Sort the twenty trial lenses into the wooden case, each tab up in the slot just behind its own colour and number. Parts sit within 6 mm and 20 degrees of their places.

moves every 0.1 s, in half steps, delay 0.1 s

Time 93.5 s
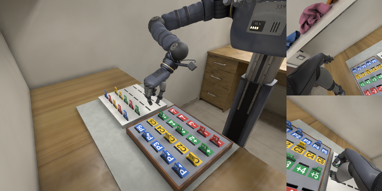C532 R505589384494600496412493454009t515530624i515563626m506544571r490540564l479539558e518528476 L545500327500600500578500562096t515512623i521394624m504394625r487393622l472396602e628489308

R421498579m500500502r500500502l500500501
R423498578m500500502
R425500578502498500500
R425502578m500500502
R422500576
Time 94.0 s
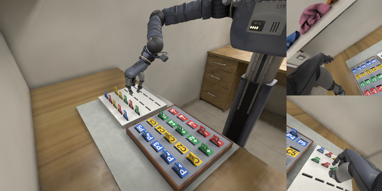C532 R484589405494600497412494453009t515530624i515563626m506544573r490540566l478539559e522522496 L545500327500600500578500562096t515512623i521394624m504394625r487393622l472396602e628489308

R422500576e516478548
R423502578e515480540
R426504575e513484532
R438512563
R452520545
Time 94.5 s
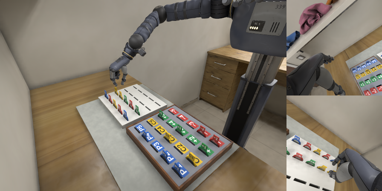C532 R464590426494600497412494453009t515530624i515563626m506544574r490540566l478539559e525518506 L545500327500600500578500562096t515512623i521394624m504394625r487393622l472396602e628489308

R475524526500500500500
R492520510
R498514502
hold
R502502500
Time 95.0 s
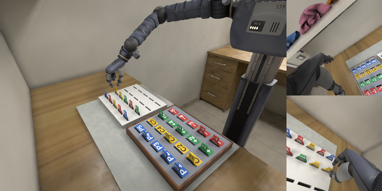C532 R460595429495600497412494453009t515530624i515563626m506544574r490540566l478539559e525519506 L545500327500600500578500562096t515512623i521394624m504394625r487393622l472396602e628489308

hold
hold
hold
R500512498t500505500i501495500
R500522498
R500524500t500505500i501494500
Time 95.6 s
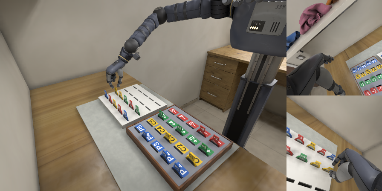C532 R460597429495600497412494453004t515533624i516560626m506544574r490540566l478539559e525521505 L545500327500600500578500562096t515512623i521394624m504394625r487393622l472396602e628489308

R500518500t499504500i500495500
R502512500t499504500i500495500
R500506500t500504500i501494500
Rt500505500i501495500
R500498500t500501499i500497499
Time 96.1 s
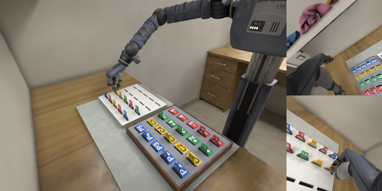C532 R460600429495600497412494453000t515538625i517554626m506544575r490540566l478539559e525522504 L545500327500600500578500562096t515512623i521394624m504394625r487393622l472396602e628489308

R500492500t501505498i501494498m500499498r500501499l501500499
R500482500t501507497i501492497m500500497r500500497l501500497
R500462500t501508497
R505444495t501508498m500500497r500500497
R517430476m500500497r500500497l500500498
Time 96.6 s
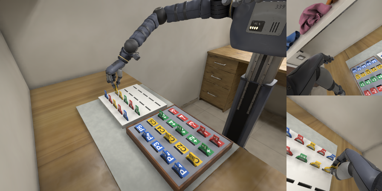C532 R460593429494600497412494453000t515538624i516553626m506544571r490540563l479540557e526519506 L545500327500600500578500562096t515512623i521394624m504394625r487393622l472396602e628489308

R533428454m500500497r500500497l500500498
R546450431e487490478
R555478414t501507498m500500497r500501497l500501498e479498458
R560494409
R562500409
